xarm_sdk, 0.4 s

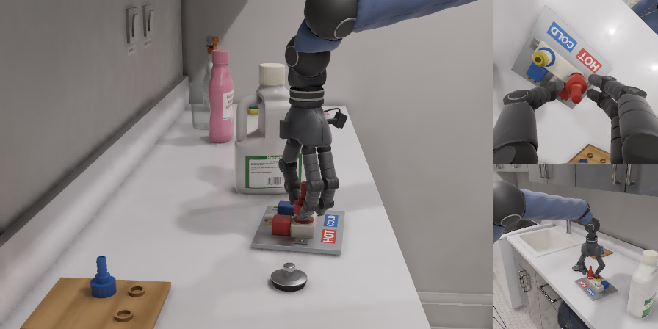R 751 -331 80, 0 -1 -100, -70 72 0, 42, tips 0 -33 177, 15 32 178, -15 32 179. Base. Camera 506 693 469, 31 -90 -29, -94 -33 0
arm.set_servo_cartesian([751.5, -330.9, 79.9, -179.9, -0.4, -135.7])
arm.set_gripper_position(237)
arm.move_thumb(0.0, -33.1, 177.0)
arm.move_index(15.2, 31.7, 178.3)
arm.move_middle(-15.2, 31.9, 178.7)
base.move(0.0, 0.0, 0.0)

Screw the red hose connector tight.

arm.set_servo_cartesian([752.9, -329.0, 79.8, -180.2, -0.3, -89.2])
arm.move_thumb(0.0, -33.6, 176.9)
arm.move_index(15.2, 31.8, 178.2)
arm.move_middle(-15.2, 32.0, 178.7)
base.move(-0.1, -0.1, 0.0)
